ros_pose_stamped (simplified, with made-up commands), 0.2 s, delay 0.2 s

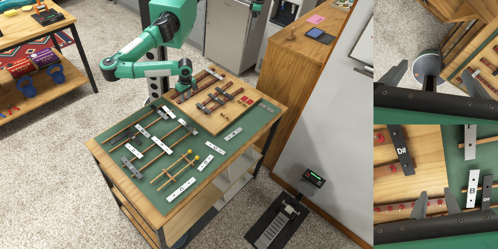R 302 -519 94, 1 0 -100, -47 -89 0, 34. L 549 33 308, 0 0 -100, 0 -100 0, 110. Base. Camera 643 -1478 1054, -22 62 -76, 94 33 0
right_pose: {position: {x: 0.3020, y: -0.5191, z: 0.0942}, orientation: {x: 0.971, y: -0.240, z: 0.004, w: 0.001}}
right_gripper: {position: 0.0338}
left_pose: {position: {x: 0.5495, y: 0.0328, z: 0.3084}, orientation: {x: -1.000, y: 0.000, z: 0.002, w: 0.001}}
left_gripper: {position: 0.1100}
base: {forward: 0.0000, left: 0.0000, turn_left: 0.000}

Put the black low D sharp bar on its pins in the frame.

right_pose: {position: {x: 0.2020, y: -0.5840, z: 0.0878}, orientation: {x: 0.970, y: -0.243, z: -0.002, w: 0.004}}
left_pose: {position: {x: 0.5493, y: 0.0327, z: 0.3095}, orientation: {x: -1.000, y: 0.000, z: 0.002, w: 0.001}}
